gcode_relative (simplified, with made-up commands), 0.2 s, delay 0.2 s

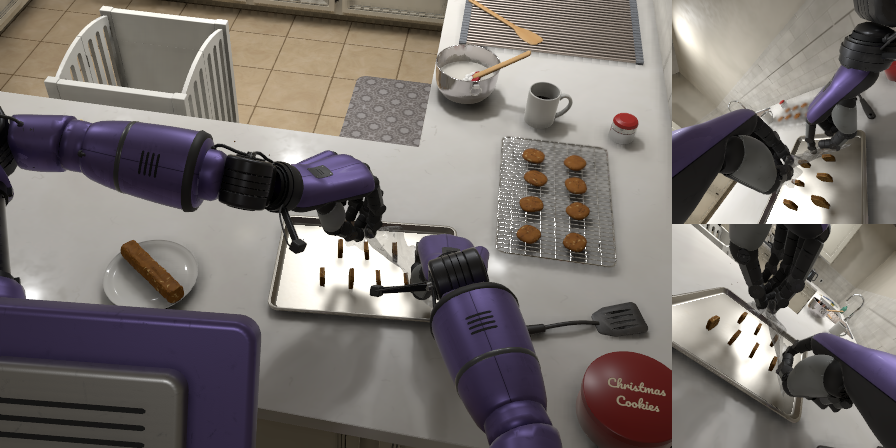R 836 362 14, 4 5 -100, 64 76 6, 0, tips 57 137 166, 51 193 212, 10 70 112, -17 66 103, -38 65 96. L 767 518 133, 29 0 -96, -96 -5 -29, 0, tips 26 -76 214, 36 -98 219, 7 -95 217, -21 -92 212, -48 -96 191. Camera 129 -352 1282, 38 58 -72, 83 -55 0

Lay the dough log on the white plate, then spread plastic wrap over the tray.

T1 G91 G1 X-0.2 Y0.1 Z-1.0
T2 G91 G1 X-1.2 Y0.2 Z-0.8 A-0.1 B0.1 C0.4 S0.0
